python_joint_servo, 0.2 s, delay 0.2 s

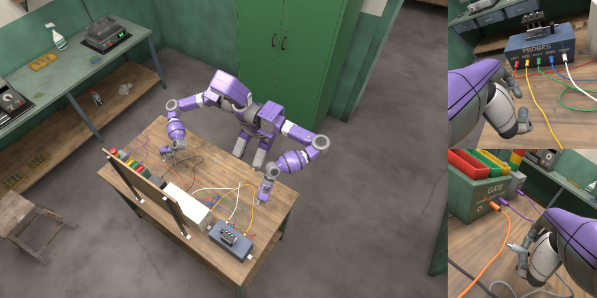R joints 89 57 -78 111 33 -109 129, 499 -342 889, 15 -10 -98, 20 -97 13, 0, tips 17 36 105, 19 56 107, 6 45 62, -10 43 55. L joints 113 97 -100 132 49 -54 79, 423 350 943, 10 -22 -97, -91 -42 0, 9, tips 17 -30 107, 18 -64 108, 6 -44 74, -10 -41 66. Torso joints 425. Base. Camera 1025 703 2427, -43 -40 -81, -60 80 -8
right.servo_j([1.546, 0.989, -1.362, 1.934, 0.581, -1.895, 2.253])
right.gripper.move(0.000)
right.move_thumb(0.017, 0.036, 0.105)
right.move_index(0.019, 0.056, 0.107)
right.move_middle(0.006, 0.045, 0.062)
right.move_ring(-0.010, 0.043, 0.055)
left.servo_j([1.966, 1.694, -1.738, 2.312, 0.849, -0.937, 1.383])
left.gripper.move(0.009)
left.move_thumb(0.017, -0.030, 0.107)
left.move_index(0.018, -0.064, 0.108)
left.move_middle(0.006, -0.044, 0.074)
left.move_ring(-0.010, -0.041, 0.066)
torso.move(0.425)
base.move(0.000, 0.000, 0.000)

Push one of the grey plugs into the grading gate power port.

right.servo_j([1.571, 0.924, -1.363, 1.619, 0.597, -1.859, 2.272])
right.move_thumb(0.020, 0.054, 0.096)
right.move_index(0.023, 0.038, 0.094)
left.servo_j([1.968, 1.695, -1.735, 2.313, 0.852, -0.939, 1.381])
left.move_thumb(0.017, -0.030, 0.106)
left.move_index(0.017, -0.064, 0.108)
